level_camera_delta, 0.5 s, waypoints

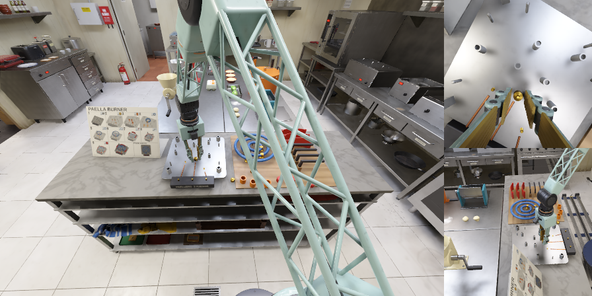R -154 674 680, 0 100 0, 92 0 40, 32. Camera 726, 0 67 75, 100 0 0

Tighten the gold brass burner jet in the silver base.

R500500500500405500500
